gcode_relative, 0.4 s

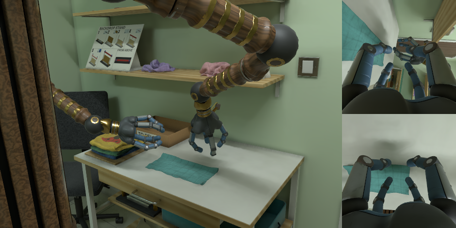R 691 -113 114, 34 6 -94, -66 -70 -28, 65, tips 0 -42 179, 42 0 179, 0 42 179, -42 0 179. L 575 82 171, 70 -67 -24, 61 38 70, 58, tips 0 39 179, 39 0 179, 0 -39 179, -39 0 179. Base. Camera -357 -725 617, 76 59 -28, 61 -79 -4

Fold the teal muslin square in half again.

T1 G91 G1 X3.0 Y3.9 Z-0.4 A-1.0 B0.5 C-0.1 S64.8
T2 G91 G1 X0.2 Y-6.7 Z-4.5 A-3.9 B10.7 C6.4 S59.4
